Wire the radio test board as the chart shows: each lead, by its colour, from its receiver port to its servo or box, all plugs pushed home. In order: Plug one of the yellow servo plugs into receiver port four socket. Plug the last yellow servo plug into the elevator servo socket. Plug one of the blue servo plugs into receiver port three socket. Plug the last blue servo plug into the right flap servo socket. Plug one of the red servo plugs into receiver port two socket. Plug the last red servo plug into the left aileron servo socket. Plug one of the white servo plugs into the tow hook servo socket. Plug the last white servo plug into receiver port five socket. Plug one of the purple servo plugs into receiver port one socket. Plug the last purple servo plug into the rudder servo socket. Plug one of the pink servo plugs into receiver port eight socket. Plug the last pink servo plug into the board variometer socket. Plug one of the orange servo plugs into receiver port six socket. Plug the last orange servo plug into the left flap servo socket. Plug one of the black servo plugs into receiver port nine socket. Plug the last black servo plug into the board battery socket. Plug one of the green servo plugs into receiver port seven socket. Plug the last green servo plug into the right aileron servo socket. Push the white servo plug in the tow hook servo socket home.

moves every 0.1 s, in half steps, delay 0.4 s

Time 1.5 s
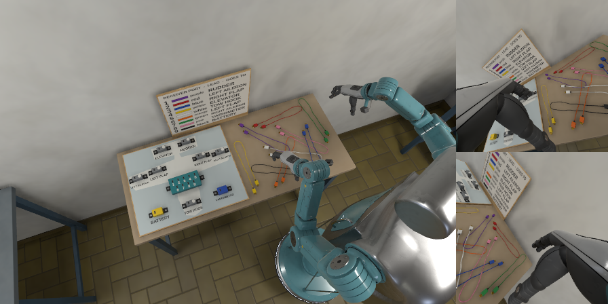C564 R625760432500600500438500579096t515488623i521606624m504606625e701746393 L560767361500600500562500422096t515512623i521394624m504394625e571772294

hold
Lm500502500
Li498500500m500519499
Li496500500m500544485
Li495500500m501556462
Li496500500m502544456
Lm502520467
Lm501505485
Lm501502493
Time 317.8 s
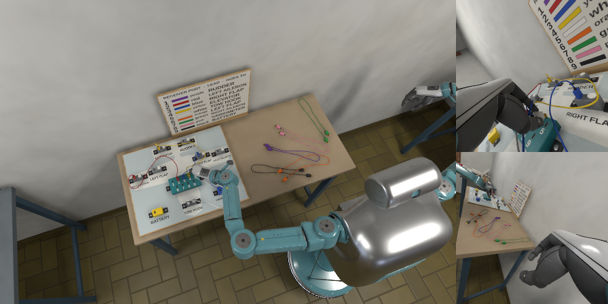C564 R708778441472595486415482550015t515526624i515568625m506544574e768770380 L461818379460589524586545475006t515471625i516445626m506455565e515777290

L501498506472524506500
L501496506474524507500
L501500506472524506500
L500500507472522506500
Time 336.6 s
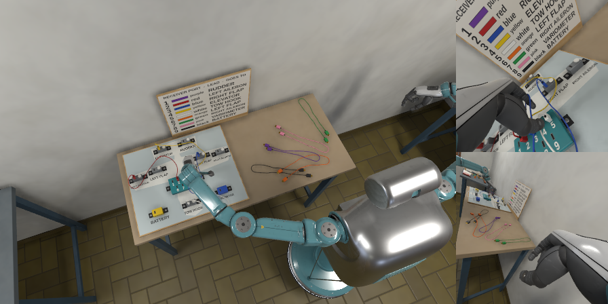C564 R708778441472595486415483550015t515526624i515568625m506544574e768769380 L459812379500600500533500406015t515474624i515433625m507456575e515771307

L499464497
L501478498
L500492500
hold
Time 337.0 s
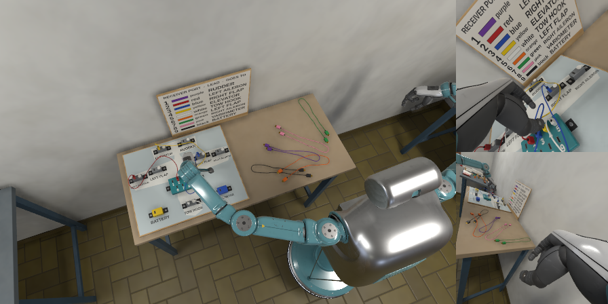C564 R708778441472595486415482550015t515526624i515568625m506544574e768769380 L459804380500600500533500406015t515474624i515432625m507456575e515769308

hold
hold
R473490495493512507500 L519474500503514495500
R442482487489526514500 L542450498506526490500
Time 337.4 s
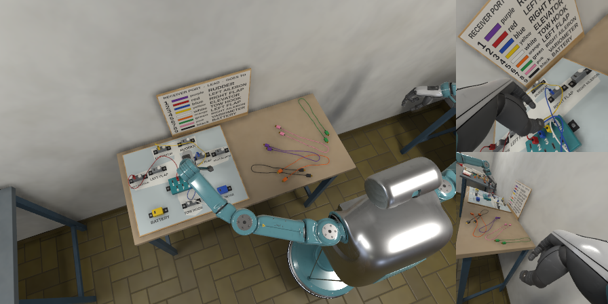C564 R708778441472595486415482550015t515526624i515568625m506544574e768769380 L459801379500600500533500406015t515474624i515432625m507456575e516767309

R419492482488530516500 L560450498509532489500
R407508480488528516500 L573462496507532488500
R401520478489524514500 L582470497507532488500
R399524477489524514500 L589474497507532488500
R401528478489522514500 L595478495507530485500
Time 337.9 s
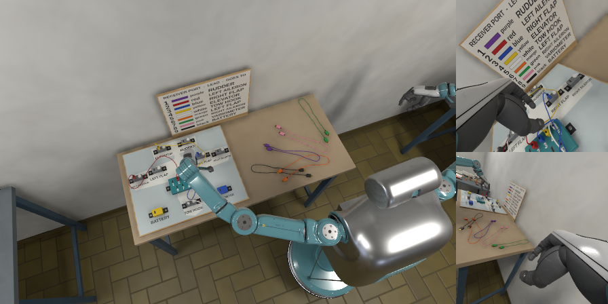C564 R700776439464592485423480561015t515526624i515568625m506544574e768770379 L465794379505600503521502402015t515474624i515432625m507456575e515766307

R401528478490522513500 L595480495507530485500
R401532481490522513500 L595482498507528488500e500502467
R402534479490522513500e466504543 L595482498507526488500e504496472
R403534477491520511500e456502548 L596480497506526487500
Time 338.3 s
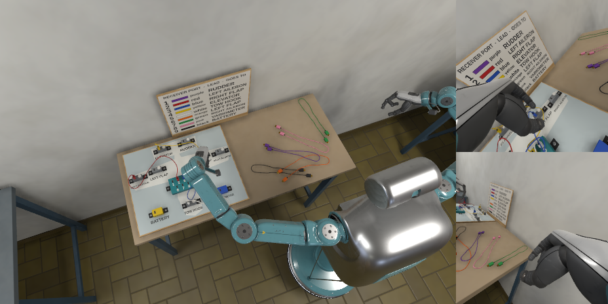C564 R678780435453587485438479576015t515526624i515568625m506544574e767771382 L483788379513599506498506400015t515474624i515432625m507456575e515768299

R402534479491520511500 L595480498505524489500
R401536481490522513500 L595478498505522492500
R404538480490522513500 L588478498505518492500
R404536480493520512500 L555484499
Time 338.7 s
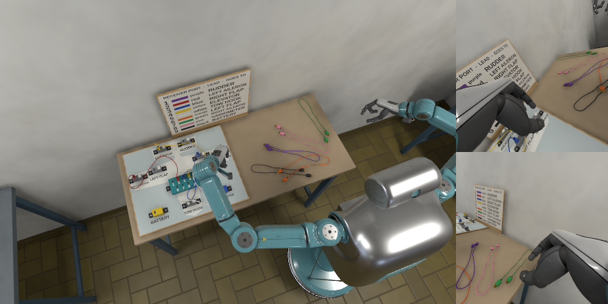C564 R656787431443581487452480586015t515526624i515568625m506544574e759772391 L504783378523597507479512403015t515474624i515432625m507456575e515768293

R404538480493520512500 L520494498500504496500
R404540480491522511500
R404542480491520511500e392546534
R404544480493520512500e391546524 L499500502500500500500
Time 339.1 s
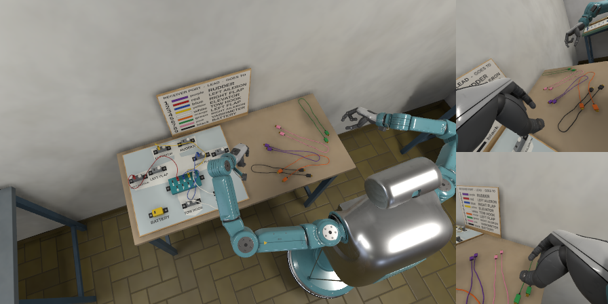C564 R635794426435576491467483593015t515526624i515568625m506544574e743778403 L523779377529595507465517408015t515474624i515432625m507456575e515768290

R406544481493520512500e389550511
R406546481491520511500e390552499 L500500500
R407548480492520509500e391550489
R408550481492520509500e395548479
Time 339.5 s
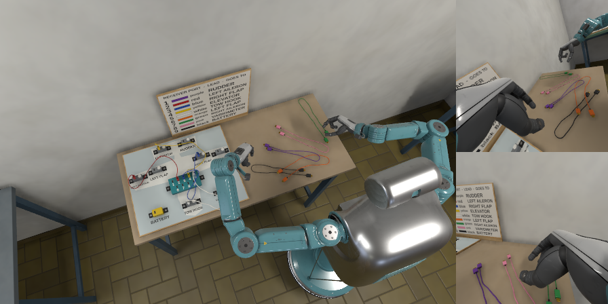C564 R613803422428570496482487598015t515526624i515568625m506544574e720788411 L524778377530595506465517408015t515474624i515432625m507456575e515768291

R410552482493520512500e401546469
R413556484493518512500e408544462
R422556485492518509500e418540458
R438554490494514506500e438532464
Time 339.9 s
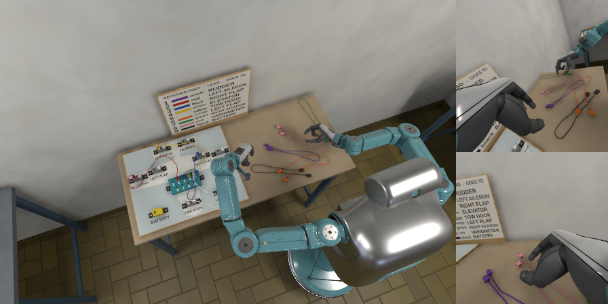C564 R593813419423564503497493600015t515526624i515568625m506544574e697799410 L524778377530595506465517408015t515474624i515432625m507456575e515768291

R458546495497508505500e459524472
R479528499
hold
hold
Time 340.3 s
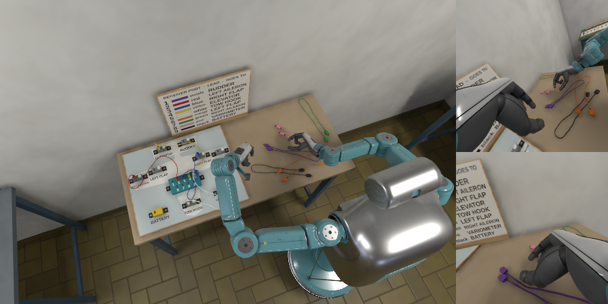C564 R575825416420559510511499599015t515526624i515568625m506544574e679807402 L524778377530595506465517408015t515474624i515432625m507456575e515768291

hold
R500500500
hold
hold
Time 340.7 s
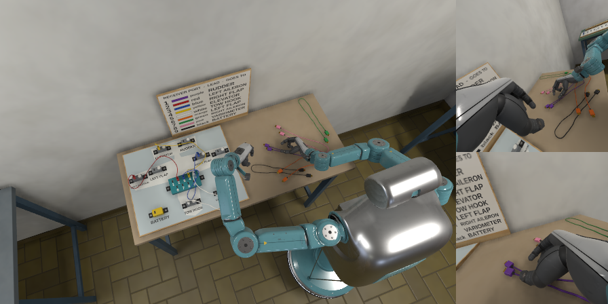C564 R570829415419557511513500599015t515526624i515568625m506544574e677809400 L524778377530595506465517408015t515474624i515432625m507456575e515768291

hold
R478504501500506500500
R455508500500514500500
R450512497500516500500
R458516500500514500500
R469520500500510500500
R478522501e476496482 L500500500
R486522500
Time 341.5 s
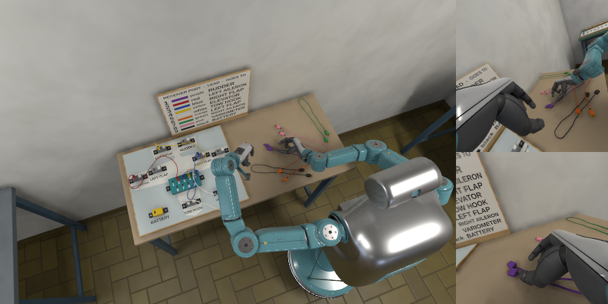C564 R564830416420557516519500598015t515526624i515568625m506544574e668809395 L524778377530595506465517408015t515474624i515432625m507456575e515768291

R493518500
R498512499
hold
hold
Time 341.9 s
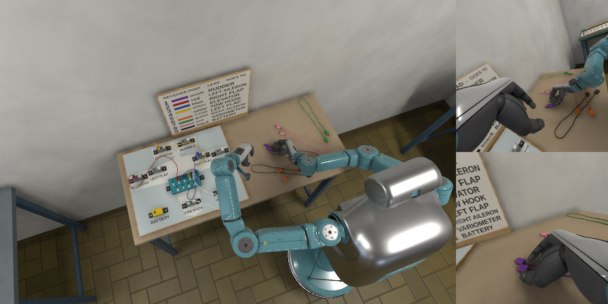C564 R558835416421557520525500597015t515526624i515568625m506544574e661809390 L524778377530595506465517408015t515474624i515432625m507456575e515768291

Rt499504500i500497500
hold
hold
Rt498504500i499496500
Rt498504500i499496500
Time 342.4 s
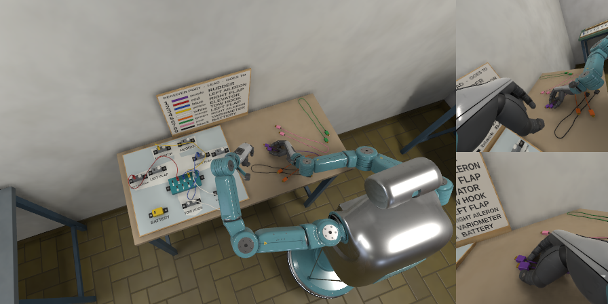C564 R558836416420557521525500597015t516526624i516568625m506544574e661810390 L524778377530595506465517408015t515474624i515432625m507456575e515768291

Rt498504500i499496500
Rt499505500i500494500
Rt499505500i500493500
Rt499505500i500493500
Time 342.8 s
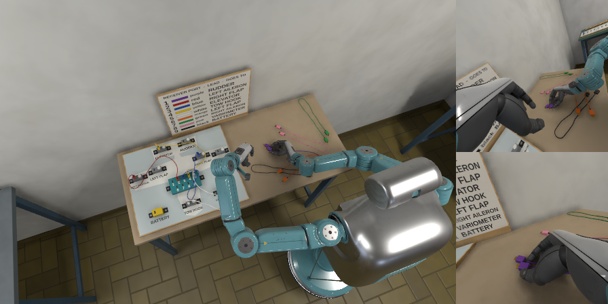C564 R558836416420557521525500597010t516530625i516566626m506544574e661809390 L524778377530595506465517408015t515474624i515432625m507456575e515768291

Rt499500499i501491499
Rt499499499i501489499
Ri501489498
Rt499506499i500491497
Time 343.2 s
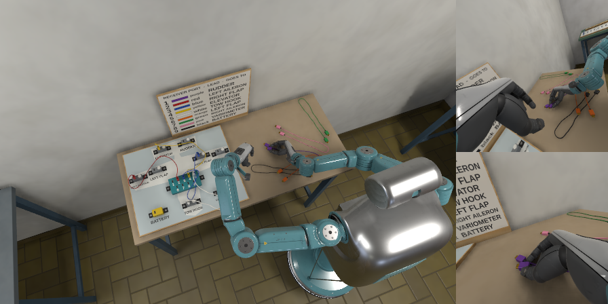C564 R558836416420557521525499597005t516534625i516564627m506544574e661809390 L524778377530595506465517408015t515474624i515432625m507456575e515768291

Rt500513497i501488495m500500498
Rt500518495i502484493m500500497
hold
R499508497i503483494m500500497
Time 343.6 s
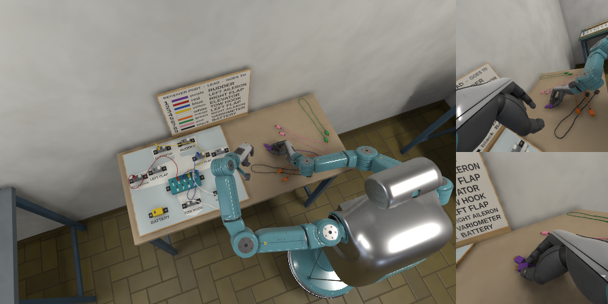C564 R558836417420557521525499597005t516531625i516559627m506544574e661809390 L524778377530595506465517408015t515474624i515432625m507456575e515768291

Rm500500497
hold
Rm500500497
hold
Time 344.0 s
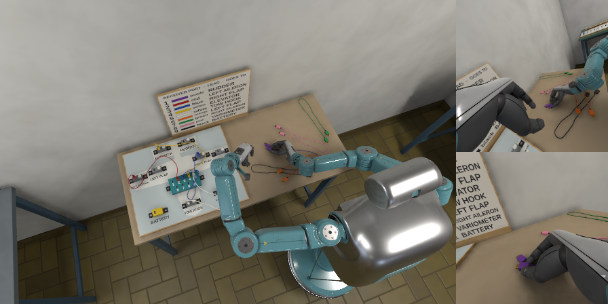C564 R558836417420557521525500597003t516534625i516560626m506544572e661809390 L524778377530595506465517408015t515474624i515432625m507456575e515768291

Rm500500497
hold
Rm500500497e499490506
Re495470516
R498506499e492456521
Rm500501498e490450520
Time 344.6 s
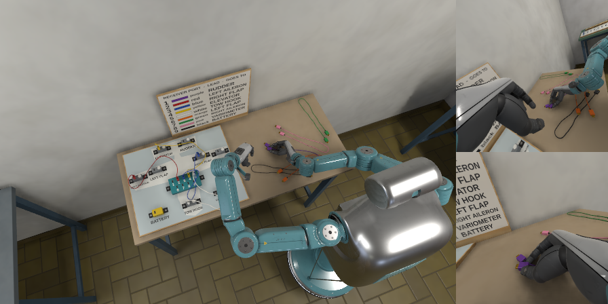C564 R558836416420557521525500597003t517534625i516560626m506544567e661809390 L524778377530595506465517408015t515474624i515432625m507456575e515768291

Re488448516
Re488454511
hold
hold
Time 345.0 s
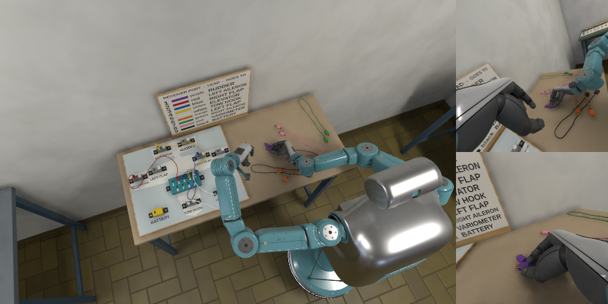C564 R558836416420557521525500597003t517534625i516560626m506544564e660801393 L524778377530595506465517408015t515474624i515432625m507456575e515768291

hold
R500484500
R504462500499498497500e511498509
R512436507501496491500t500513496i502485495e518494516
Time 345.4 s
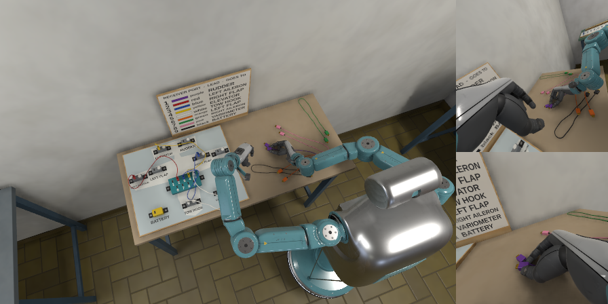C564 R558836416420557521525500597003t517534625i516560626m506545563e658795395 L524778377530595506465517408015t515474624i515432625m507456575e515768291

R522424514502496482500t500509498i501489497e518476523
R529428521504494472500t500508498i501490497m500500501e516454527
R535440524505490465500e516444527
R538452526503490464500m500499502e517436525
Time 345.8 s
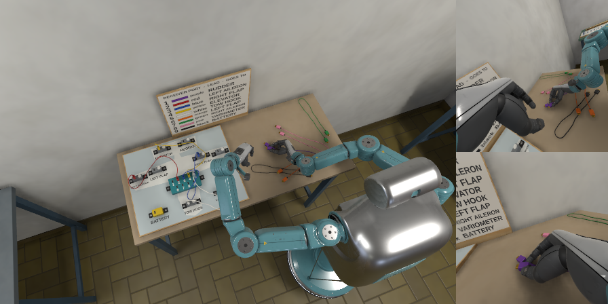C564 R558832416421558520525500597004t516534625i516560626m506545563e659795396 L524778377530595506465517408015t515474624i515432625m507456575e515768291

R540462527503490464500e518438521
R541470528503490464500e517446515
R543474529503490462500
R543478529503490462500
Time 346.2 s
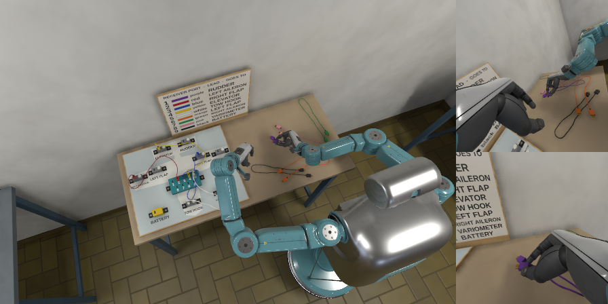C564 R566817421434573517518493598004t516533625i516560626m507545564e664783403 L524778377530595506465517408015t515474624i515432625m507456575e515768291

R544484532503490464500
R545486530503490464500
R546488529504492463500
R545490530504492463500
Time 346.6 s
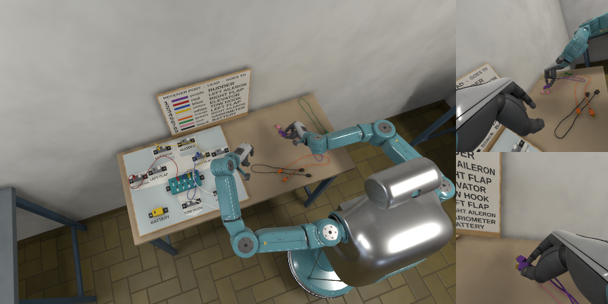C564 R574812426453587515509488599004t516533625i516560626m507544565e667775405 L524778377530595506465517408015t515474624i515432625m507456575e515768291

R546490531504490463500
R548492532503490464500e514472504
R550492533503490464500e512472503
R550492533504490463500e511478502
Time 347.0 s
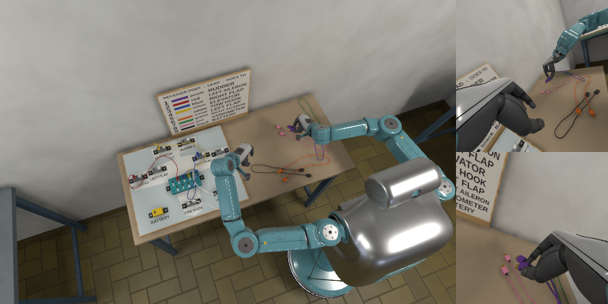C564 R586809433480597515497484599004t516533625i516560626m507544565e670767406 L524778377530595506465517408015t515474624i515432625m507456575e515768291

R553494533503490462500e511482502
R554494534502492463500e512484503
R555492537503492464500e515482502
R559490537504490463500
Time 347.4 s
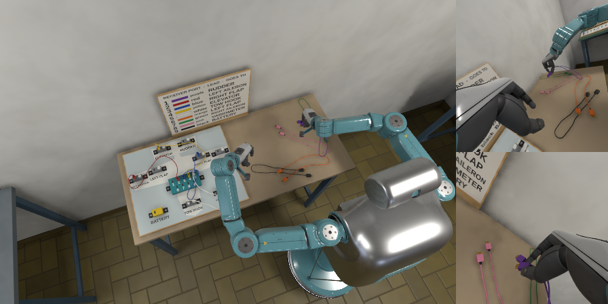C564 R598807440505598517485484598004t516533625i516560626m507544565e673762407 L524778377530595506465517408015t515474624i515432625m507456575e515768291

R563486539504490463500
R568482542503490464500
R568478542504492467500
R544484528504496479500
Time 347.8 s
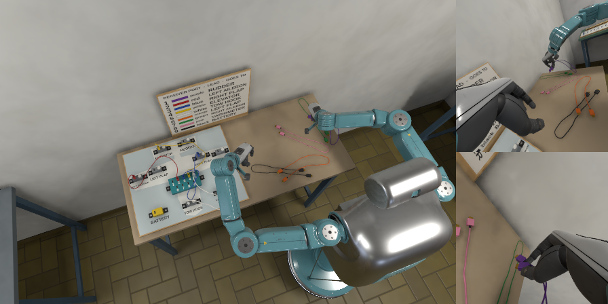C564 R609805446528594519476487596004t516533625i516560626m507544565e675759408 L524778377530595506465517408015t515474624i515432625m507456575e515768291

R515494510
hold
hold
hold
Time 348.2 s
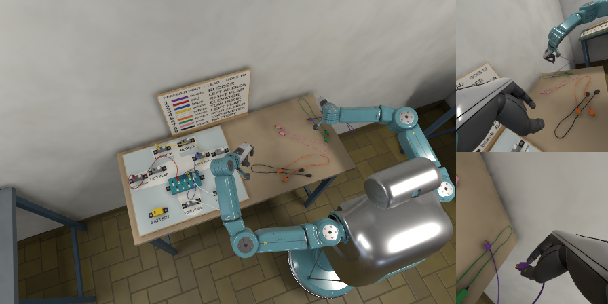C564 R626801456551582525466493594004t516533625i516559626m507544565e682755409 L524778377530595506465517408015t515474624i515432625m507456575e515768291

hold
hold
R498502499
hold
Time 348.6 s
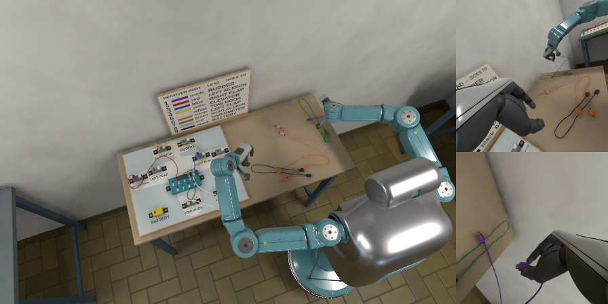C564 R627800457552581525466493594004t516533625i516559626m507544565e682755409 L524778377530595506465517408015t515474624i515432625m507456575e515768291

R498500499
hold
hold
hold
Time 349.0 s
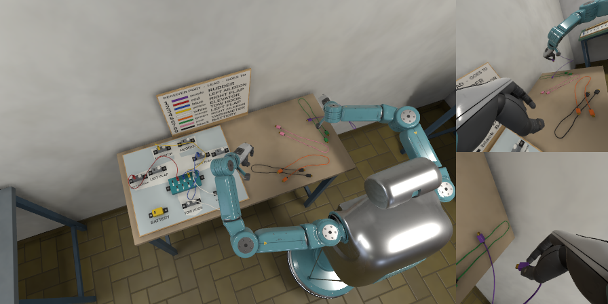C564 R626800456552581525466493594004t516533625i516559626m507544565e682755409 L524778377530595506465517408015t515474624i515432625m507456575e515768291

hold
hold
hold
B500502500
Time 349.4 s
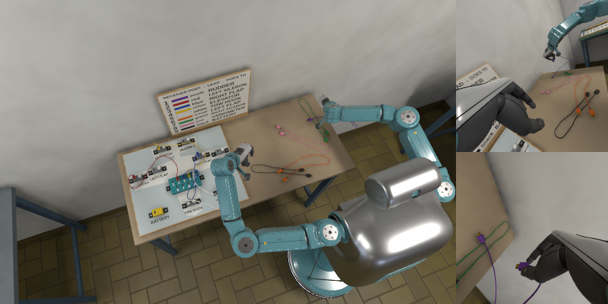C564 R626800456552581525466493594004t516533625i516559626m507544565e682756409 L524778377530595506465517408015t515474624i515432625m507456575e515768291

B499507500
B499513500
R498500499500498500500 B499518500
R497500501 B498523500
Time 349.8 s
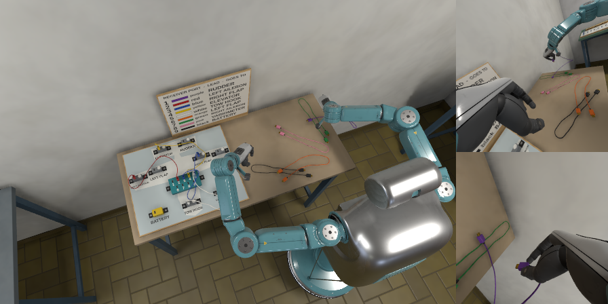C564 R626800456552581525466493594004t516533625i516559626m507544565e681756409 L524778377530595506465517408015t515474624i515432625m507456575e515768291

B497528499
B497533499
B497538500
B497543500
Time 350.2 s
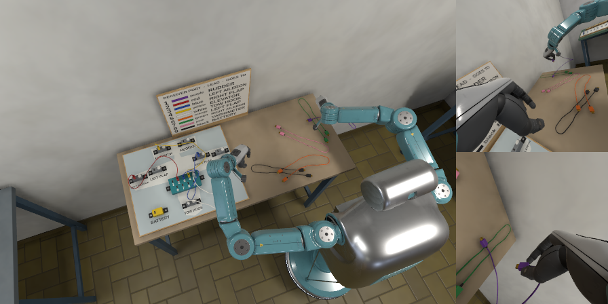C564 R621800454552581526465493593004t516533625i516559626m507544565e675756406 L518778374530595506465517408015t515474624i515432625m507456575e508768288

B496547500
B496551499
B496554499
B495558499
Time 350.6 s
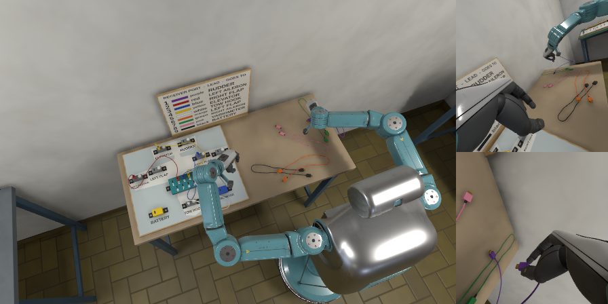C564 R606800448552582525465493593004t516533625i516559626m507544565e660756399 L504778368530595506465517408015t515474624i515432625m507456575e493768281

B495561500
B495564500
B495566499
B494568499
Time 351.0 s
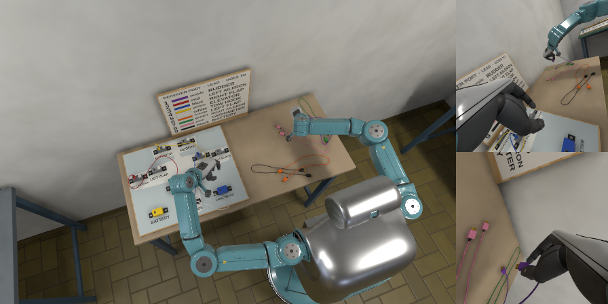C564 R585800438552582525465493593004t516533625i516559626m507544565e638756389 L483778359530595506464517408015t515474624i515432625m507456575e471768272

B494570499
B494571499
B494572499
B494572500
